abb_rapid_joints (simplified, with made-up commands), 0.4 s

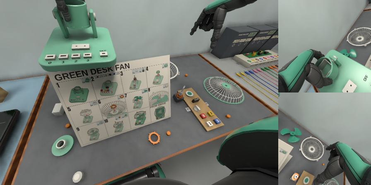R joints 23 98 13 113 93 -78 26, 459 -382 323, 0 0 -100, 100 0 0, 72, tips 15 -12 123, 15 106 124, 6 44 74, -10 40 66, -21 39 59. L joints 105 25 -56 87 71 -97 33, 551 40 389, -1 0 -100, -92 40 1, 61, tips 14 -9 125, 23 -85 126, 5 -84 125, -10 -43 56, -22 -41 51. Torso joints 222. Base. Camera 146 -26 468, 61 -23 -76, -30 -95 5
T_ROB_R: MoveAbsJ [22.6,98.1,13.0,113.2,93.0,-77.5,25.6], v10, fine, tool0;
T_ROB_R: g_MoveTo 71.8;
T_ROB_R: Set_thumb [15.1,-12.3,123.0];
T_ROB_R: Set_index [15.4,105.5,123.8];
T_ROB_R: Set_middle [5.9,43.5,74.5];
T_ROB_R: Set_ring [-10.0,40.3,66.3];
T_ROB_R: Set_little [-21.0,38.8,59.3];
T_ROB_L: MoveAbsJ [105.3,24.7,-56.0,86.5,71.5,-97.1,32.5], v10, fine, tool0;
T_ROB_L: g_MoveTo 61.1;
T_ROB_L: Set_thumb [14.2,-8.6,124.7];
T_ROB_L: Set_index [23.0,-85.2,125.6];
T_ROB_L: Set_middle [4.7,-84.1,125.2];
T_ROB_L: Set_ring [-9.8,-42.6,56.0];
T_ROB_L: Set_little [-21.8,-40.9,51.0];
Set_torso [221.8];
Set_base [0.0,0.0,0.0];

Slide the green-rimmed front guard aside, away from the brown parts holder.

T_ROB_R: MoveAbsJ [24.8,95.4,12.1,113.1,91.4,-79.6,24.9], v40, fine, tool0;
T_ROB_R: g_MoveTo 71.9;
T_ROB_R: Set_thumb [14.9,-12.0,123.1];
T_ROB_R: Set_index [15.4,105.7,124.1];
T_ROB_R: Set_middle [5.8,43.1,74.7];
T_ROB_R: Set_ring [-10.2,40.7,66.3];
T_ROB_R: Set_little [-20.7,38.8,59.2];
T_ROB_L: MoveAbsJ [106.3,23.3,-56.2,85.2,71.7,-97.9,32.7], v40, fine, tool0;
T_ROB_L: g_MoveTo 46.2;
T_ROB_L: Set_thumb [20.2,-68.6,100.7];
T_ROB_L: Set_index [20.8,-51.1,118.5];
T_ROB_L: Set_middle [5.0,-52.1,115.0];
T_ROB_L: Set_ring [-9.9,-42.0,56.0];
T_ROB_L: Set_little [-21.2,-40.5,51.4];
Set_base [-0.9,-20.2,0.0];
